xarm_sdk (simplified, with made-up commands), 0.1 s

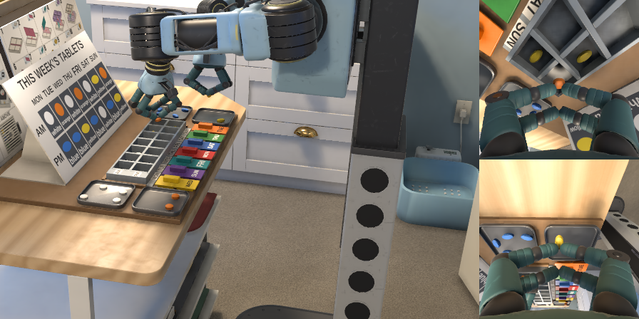R 337 -250 841, -1 27 -96, -100 -4 0, 1, tips 19 -8 110, 19 9 110, -19 7 109, -19 -8 108. L 445 -136 818, 13 -13 -98, 70 72 0, 5, tips 19 10 111, 19 -11 109, -19 -7 108, -19 7 108. Base. Camera -84 1421 1492, 17 -88 -43, -98 -21 3
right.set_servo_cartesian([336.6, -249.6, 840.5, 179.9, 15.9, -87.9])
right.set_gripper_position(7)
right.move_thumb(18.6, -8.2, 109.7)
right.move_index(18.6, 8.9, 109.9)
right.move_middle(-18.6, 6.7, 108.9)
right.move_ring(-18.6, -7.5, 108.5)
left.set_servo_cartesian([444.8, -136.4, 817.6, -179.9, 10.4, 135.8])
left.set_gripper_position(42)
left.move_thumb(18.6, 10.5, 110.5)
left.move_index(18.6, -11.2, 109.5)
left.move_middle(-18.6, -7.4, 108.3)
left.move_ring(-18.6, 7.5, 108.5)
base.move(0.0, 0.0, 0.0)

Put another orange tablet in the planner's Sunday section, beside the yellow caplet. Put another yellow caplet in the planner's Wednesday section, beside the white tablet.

right.set_servo_cartesian([336.5, -249.7, 840.6, 179.9, 16.0, -87.7])
right.set_gripper_position(0)
right.move_thumb(18.6, -6.2, 108.9)
right.move_index(18.6, 6.1, 108.3)
right.move_middle(-18.6, 6.3, 108.4)
right.move_ring(-18.6, -6.7, 108.1)
left.set_servo_cartesian([444.8, -136.4, 809.4, -179.9, 10.5, 135.8])
left.set_gripper_position(0)
left.move_thumb(18.6, 8.2, 109.3)
left.move_index(18.6, -8.2, 108.5)
left.move_middle(-18.6, -7.1, 108.0)
left.move_ring(-18.6, 7.2, 108.2)
base.move(0.0, 0.1, 0.0)
